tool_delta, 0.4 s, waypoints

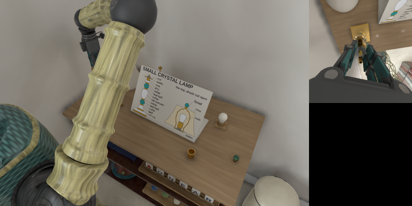R -308 625 905, 0 100 0, 52 0 -85, 26. Base. Camera 943, -2 71 70, 100 3 0

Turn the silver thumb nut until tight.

R500500500500500579490 B500500500
